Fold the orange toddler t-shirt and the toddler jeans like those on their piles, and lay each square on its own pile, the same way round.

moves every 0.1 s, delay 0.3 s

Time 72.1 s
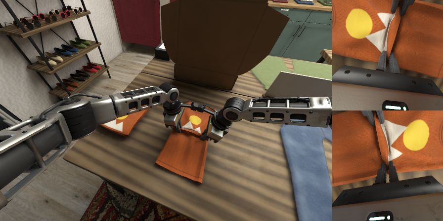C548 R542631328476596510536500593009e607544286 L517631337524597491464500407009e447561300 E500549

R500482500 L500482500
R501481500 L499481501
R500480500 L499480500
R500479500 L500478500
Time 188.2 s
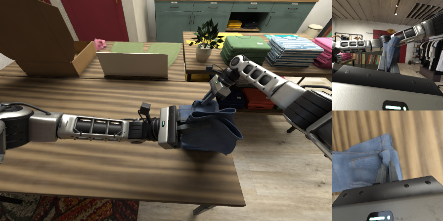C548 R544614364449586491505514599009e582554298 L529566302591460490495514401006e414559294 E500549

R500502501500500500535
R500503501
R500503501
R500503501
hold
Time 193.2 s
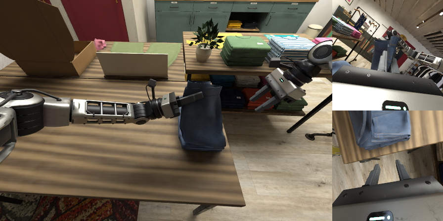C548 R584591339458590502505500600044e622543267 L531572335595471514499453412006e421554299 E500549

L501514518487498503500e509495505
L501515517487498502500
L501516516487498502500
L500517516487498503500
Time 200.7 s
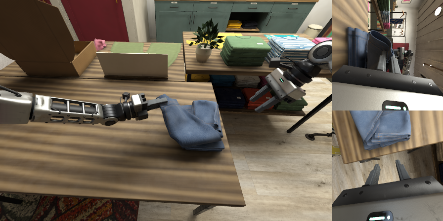C548 R584591339458590502505500600044e622543267 L503593347593504536511403481010e406544295 E500549

L517498504505505500504
L519498505505505500500
L520499506505505500497
L519499506504504500500
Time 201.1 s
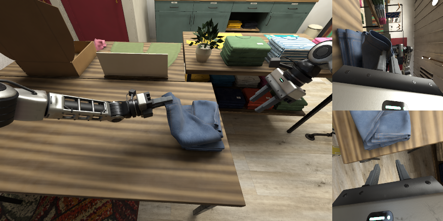C548 R584591339458591502505500600044e622543267 L508592349596499529507404472010e412546298 E500549

L519500505504504500500
L518499505504504499497e523501507
L516500504503503500500
L513499504502502500500
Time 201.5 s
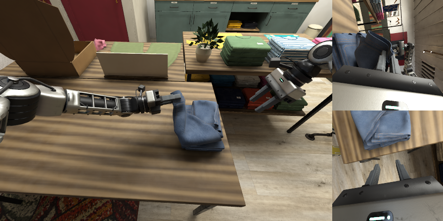C548 R584591339458591502505500600044e622543267 L517592351598497522505406465011e421547301 E500549

L507500502
hold
hold
L499499500501500500505
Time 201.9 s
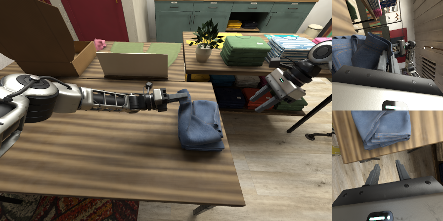C548 R584591339458591502505500600044e622543267 L523591353598496517503408461008e429548304 E500549

hold
L500500500500500500497
hold
hold
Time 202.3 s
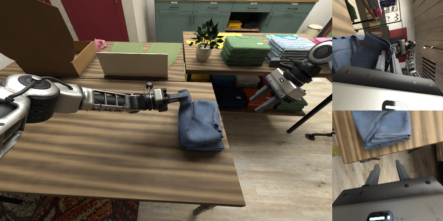C548 R584591339457590502505500600044e622543267 L523591353598496517503408460013e430548304 E500549

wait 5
L500497500502501500497
L500493500505501500504
L500491499507501499504
L500490498508502499504
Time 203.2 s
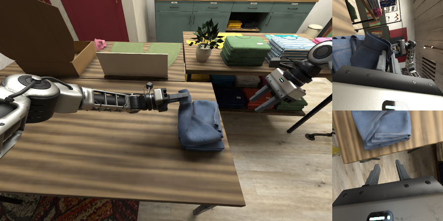C548 R584591339457590502505500600044e622543267 L523591353598496517503408461011e430548304 E500549

L500488496509503500504
L500487495511503500500
L501486493512503499500
L500486492512503499500
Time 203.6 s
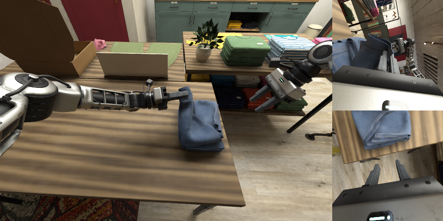C548 R584591339457590502505500600044e622543267 L523589352599494515502411454007e429547304 E500549

L500486491512503499500
L500485490513503499500
L500484487514503500500
L500484486514502501500
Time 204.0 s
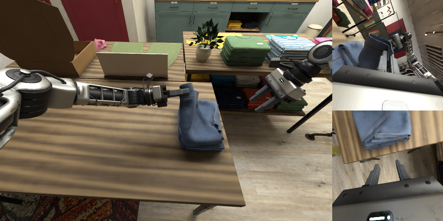C548 R584591339457590502505500600044e622543267 L523582349599491509499421438006e427544304 E500549

L500484482515501501500
L500484479515501501500e484487496
L500485476515502501500
L500486476515502501500
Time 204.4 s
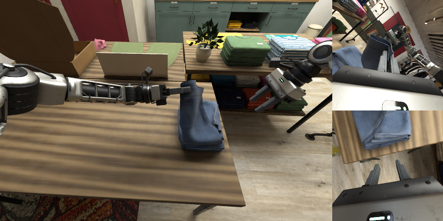C548 R584591339457590502505500600044e622543267 L523577345599490504496433426006e423541303 E500549

L499488476515501501500
L499489476515501501500
L499491477514501501500
L499492478513501501500
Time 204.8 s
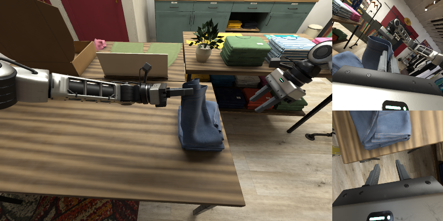C548 R584591339457590502505500600044e622543267 L523569334600492499496454411006e416537302 E500549

L499494479513501500500
L499495480513501500500
L499495481512500500500
L499496482511500500500
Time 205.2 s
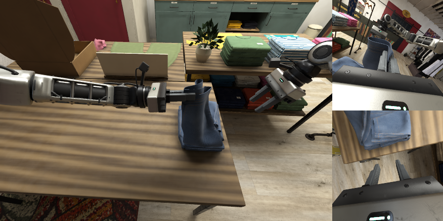C548 R584591339457590502505500600044e622543267 L523565324600494497495473404006e410536299 E500549

L499497484510500500500
L500498485509500500500e495499497
L500498487507500500500e497499498
L500499490506501501500e496502497
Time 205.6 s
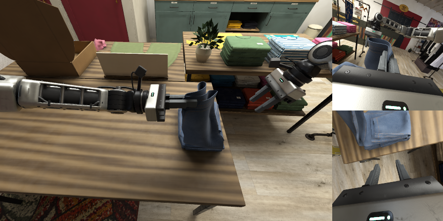C548 R584591339457590502505500600044e622543267 L522563316600495496495491401006e405537296 E500549

L499500494504501500500e496503497
Le499501499
hold
hold
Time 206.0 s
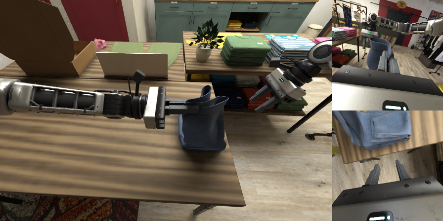C548 R584591339457590502505500600044e622543267 L522562310600497495495502400006e403537294 E500549

hold
hold
hold
hold
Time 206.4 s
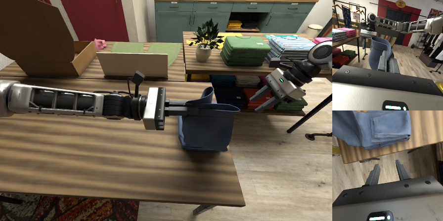C548 R584591339457590502505500600044e622543267 L522563310600496494494504400006e403538294 E500549

hold
hold
hold
hold
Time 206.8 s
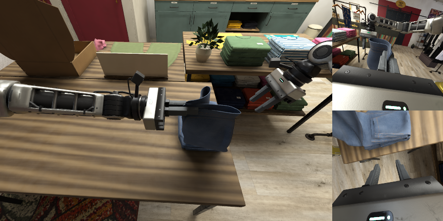C548 R584591339457590502505500600044e622543267 L522563310600496494494504400006e403538294 E500549

hold
hold
hold
hold
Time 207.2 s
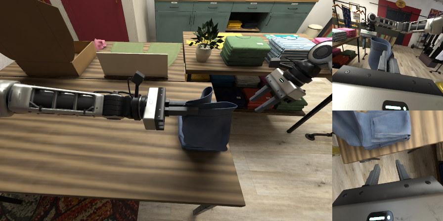C548 R584591339457590502505500600044e622543267 L522563310600496494494504400006e403538294 E500549

hold
hold
hold
hold
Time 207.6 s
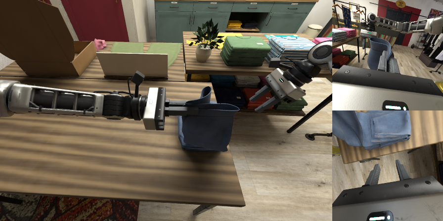C548 R584591339457590502505500600044e622543267 L522563310600496494494504400006e403538294 E500549

R498492497500498499540
R495483495500497499540
R493476494501496499540
R491472492500495499526
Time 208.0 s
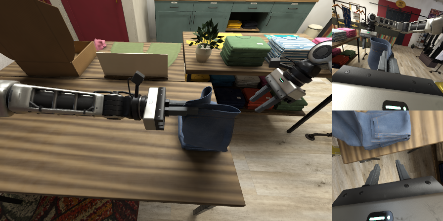C548 R584591339457590502505500600044e622543267 L522563310600496494494504400006e403538294 E500549

R488470491500494499500
R485469490500493499500
R482468488500493499500
R480468487500492499500
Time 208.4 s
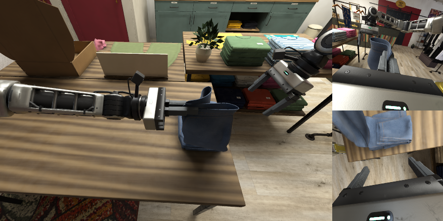C548 R581582336459591500500500600110e622540267 L522563310600496494494504400006e403538294 E500549

R478470486500492498500
R476472485500492498500
R473474484500490498500
R471476484500489497500
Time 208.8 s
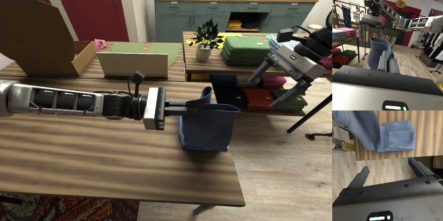C548 R574568331461592496489499599110e622537269 L522563310600496494494504400006e403538294 E500549

R468478483501488497500e489491518
R465480482501488497500e489486517
R464484483501488497500e486484519 L500499500e499498500
R464488484501489497500e485483519 Le499499500
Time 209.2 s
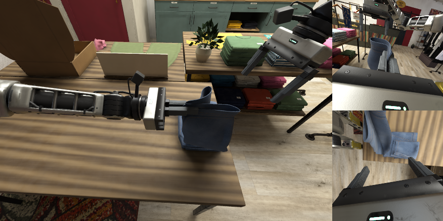C548 R562556324466594491475500597110e618535275 L522563310600496494494504400006e403538294 E500549

R466494486501491497500e485485517 Le500502500
R468498487501492498500e483489517
R470501489501494498500e484496516
R473502491501496499500e483496515
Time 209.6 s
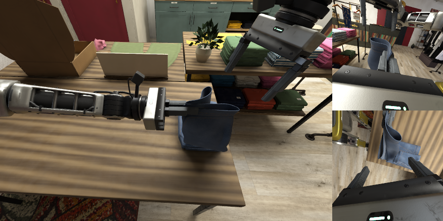C548 R547549317472595487458500591110e613528283 L522563310600496494494503400006e403538294 E500549

R477503493500496499500
R482503494500497499500
R489501497
hold
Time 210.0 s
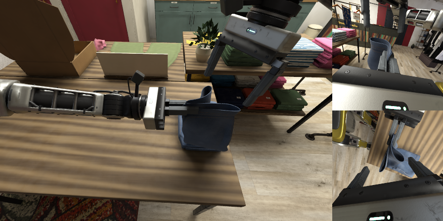C548 R534549312477596487450500586110e606525290 L522562310600496494494504400006e403538294 E500549

R500500500
hold
hold
hold
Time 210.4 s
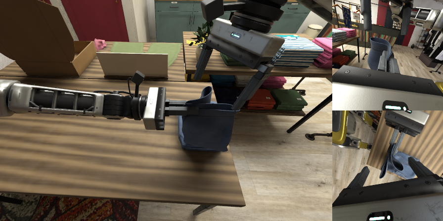C548 R529550310479597486447500585110e602524293 L522563310600496494494504400006e403538294 E500549

hold
R500500504501496499494
R500500508503492498500
R499501510504489497494e492492505
R500501511504487496500e493487504
R500501512504486495494e492484504
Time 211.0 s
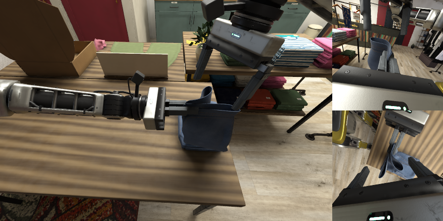C548 R529550311479597486445500584104e602524293 L522563310600496494494504400006e403538294 E500549

R500502513505484495500e491484504
R499504511506483495494e492486503
R500504509506483495500e493486502
R500505505505487496494e496492501
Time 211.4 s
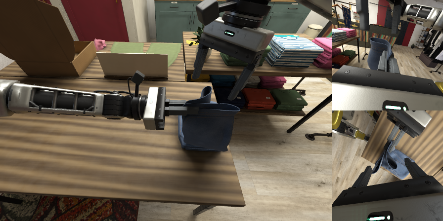C548 R529550316487599489431499572092e599520295 L522563310600496494494504400006e403538294 E500549

R500508503504491497500e498498501
R500513502503495498494
R500517502502497499500
R500519501502498499494
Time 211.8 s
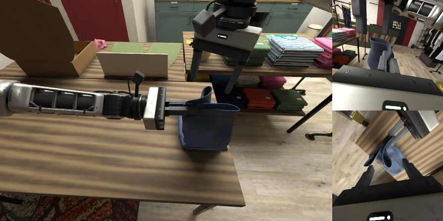C548 R529552320496600495416500554080e596514296 L522563310600496494494504400006e403538294 E500549

R501519500502498499500
R500517500
R500514500501499499500
R500509500
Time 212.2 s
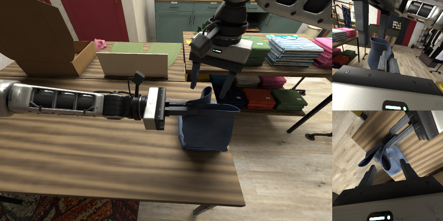C548 R529559320499600498412500548068e596517296 L522563310600496494494504400006e403538294 E500549

hold
hold
hold
R500499500500500500496
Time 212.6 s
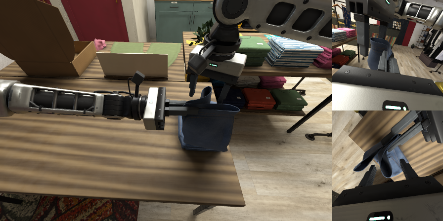C548 R529565320500600500412501547068e596520297 L522563310600496494494504400006e403538294 E500549

hold
R499500500500500500496
hold
R500500500500500500496
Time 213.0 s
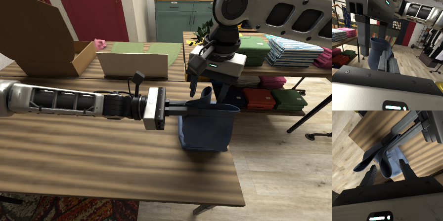C548 R529565320500600500412500547064e596520297 L522563310600496494494504400006e403538294 E500549

hold
R500500500500500500496
hold
R500500500500500500496
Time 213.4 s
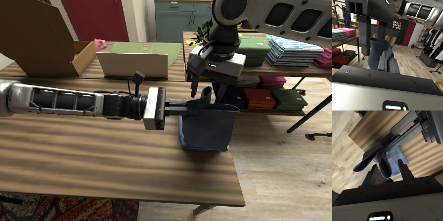C548 R529565320500600500412500547056e596520297 L522563310600496494494504400006e403538294 E500549

hold
R500500500500500500496
hold
R500500500500500500496
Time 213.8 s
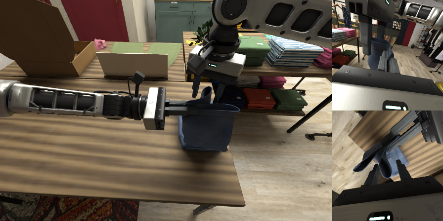C548 R529565320500600500412500547048e596520297 L522563310600496494494504400006e403538294 E500549

hold
R500500500500500500496
hold
R500500500500500500496
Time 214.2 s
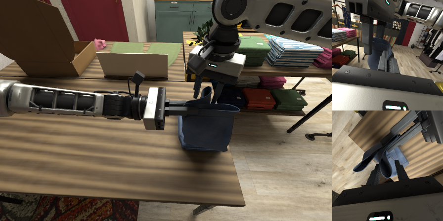C548 R529565320500600500412500547040e596520297 L522563310600496494494504400006e403538294 E500549

hold
R500500500500500500496
hold
R500500500500500500496
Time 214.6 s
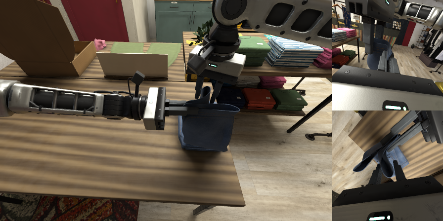C548 R529565320500600500412500547032e596520297 L522563310600496494494504400006e403538294 E500549

hold
R500500500500500500496
hold
R500500500500500500496
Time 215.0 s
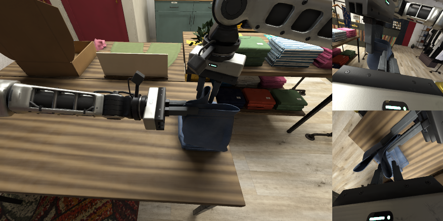C548 R529565320500600500412501547024e596520297 L522563310600496494494504400006e403538294 E500549

hold
R500500500500500500496
hold
R500499500500500500497
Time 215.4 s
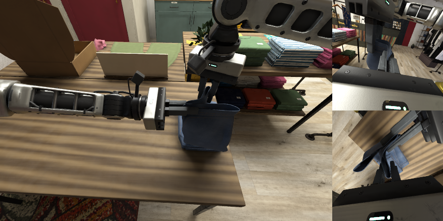C548 R529565321500600500412501547016e596520297 L522563310600496494494504400006e403538294 E500549

hold
R500500500500500500497
hold
hold
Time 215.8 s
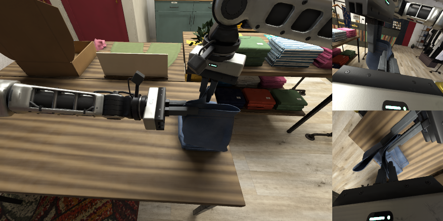C548 R529565321500600500412501547008e596520297 L522563310600496494494504400006e403538294 E500549

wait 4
R501500499500504500500
R502500499500507500500
R503500499500510500500
R503500498500512500500
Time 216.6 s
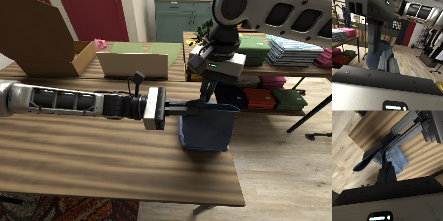C548 R529565321500600500412501547004e596520297 L522563310600496494494504400006e403538294 E500549

R504500497500514500500
R504500497500515500500
R504500497500517500500
R505500497500518500500e505496496
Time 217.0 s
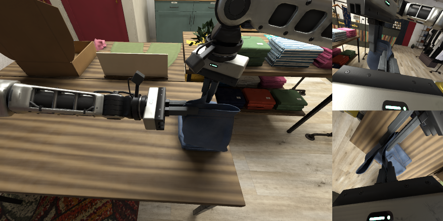C548 R530565320500600500418500557004e597520296 L522563310600496494495504400006e403538294 E500549

R505500497500518500500
R504500496500518500500
R504500496500518500500
R504500496500517500500
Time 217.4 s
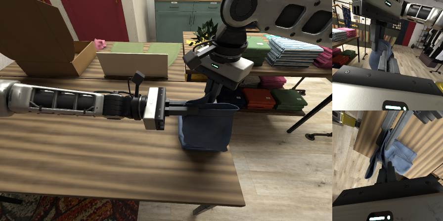C548 R532565319500600500436500577004e599519295 L522563310600496494495504400006e403538294 E500549

R504500495500517501500
R504501495500516501500
R503501496500514500500
R502501496499513500500
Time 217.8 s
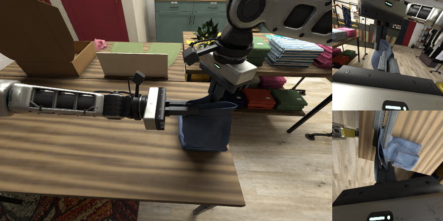C548 R533565317500600500459500591004e601519293 L522563310600496494495504400006e403538294 E500549

R502500497499511500500
R502500497500509500500
hold
hold
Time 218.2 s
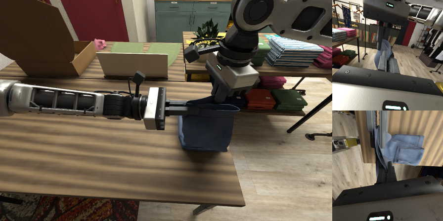C548 R534565315499600500480500598004e603519292 L522563310600496494495504400006e403538294 E500549

R501500501500500500500
hold
L499500500500500500509
R501501500
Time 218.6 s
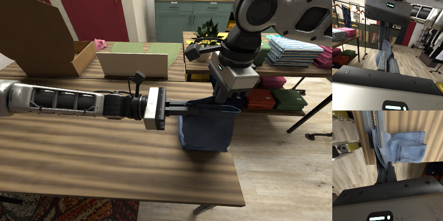C548 R535565314498600500488500599004e603519291 L522563310600496494495504400006e403538294 E500549

L499500500500500500509
hold
R500500500 L499499500500500499509
hold
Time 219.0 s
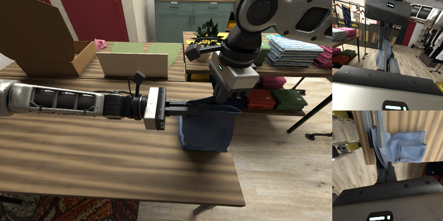C548 R535565314498600500488500599004e604519291 L522563310600497494495503400008e403538294 E500549

L499500500500500498500
L498500500500500497500
L496500500500500496500
L493499501500500496500
L491499501500500496500
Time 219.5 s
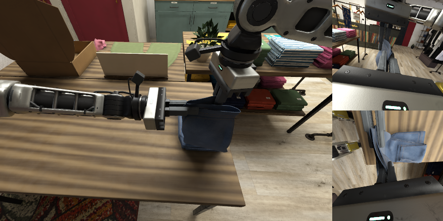C548 R535565314498600500488500599004e604519291 L522563310600495494495503400008e403538294 E500549

L490499500500500495500
L489500500500500496500
L489499501500500496500
L488500501500500497500
